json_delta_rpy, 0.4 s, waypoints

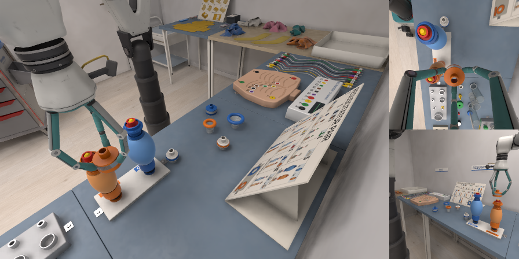R 516 -439 242, 1 0 -100, 88 -48 0, 47, tips 0 -29 199, 25 15 199, -27 16 199. Base. Camera 844 -484 540, -54 52 -67, 73 68 -6

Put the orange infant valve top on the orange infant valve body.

{"arm": {"position": {"x": -70.8, "y": -24.4, "z": 7.4}, "rotation": {"roll": -0.1, "pitch": 0.5, "yaw": 16.5}, "grip": 0.19, "thumb": {"thumb_x": 0.0, "thumb_y": 15.4, "thumb_z": -4.0}, "index": {"index_x": -20.8, "index_y": -12.3, "index_z": -6.5}, "middle": {"middle_x": 20.8, "middle_y": -12.2, "middle_z": -6.7}}, "base": {"forward": 0.1, "left": 0.0, "turn_left": 0.0}}
